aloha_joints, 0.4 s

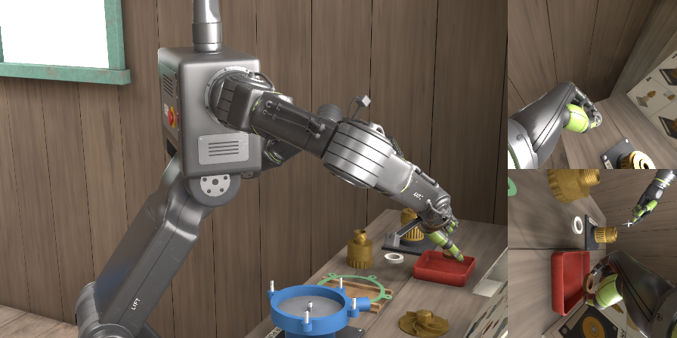R joints 73 74 -105 108 105 -12 -89, 474 -277 52, 63 -4 -77, 7 100 1, 23, tips 14 20 125, 14 73 125, 6 44 68, -10 41 61, -21 40 55. L joints 28 21 -42 119 1 -78 100, 518 42 148, 41 -60 -69, -83 -56 0, 0, tips 15 -35 125, 16 -56 126, 6 -45 63, -10 -43 56, -22 -42 51. Torso joints 433. Base. Camera -317 -1534 641, 26 93 -27, 96 -28 -2
[0.486, 0.363, -0.728, 2.075, 0.015, -1.368, 1.742, 0.00, 0.015, -0.035, 0.125, 0.016, -0.056, 0.126, 0.006, -0.045, 0.063, -0.010, -0.043, 0.056, -0.022, -0.042, 0.051, 1.266, 1.288, -1.824, 1.881, 1.841, -0.206, -1.547, 0.24, 0.014, 0.020, 0.125, 0.014, 0.073, 0.125, 0.006, 0.044, 0.068, -0.010, 0.041, 0.061, -0.021, 0.040, 0.055, 0.433, 0.000, 0.000, 0.000]

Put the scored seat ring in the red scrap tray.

[0.486, 0.363, -0.728, 2.076, 0.015, -1.369, 1.742, 0.00, 0.018, -0.052, 0.120, 0.019, -0.037, 0.119, 0.006, -0.045, 0.064, -0.010, -0.043, 0.056, -0.021, -0.042, 0.051, 1.262, 1.284, -1.827, 1.879, 1.837, -0.200, -1.545, 0.08, 0.014, 0.025, 0.124, 0.016, 0.067, 0.125, 0.006, 0.044, 0.069, -0.010, 0.040, 0.062, -0.021, 0.040, 0.055, 0.433, 0.000, 0.000, 0.000]
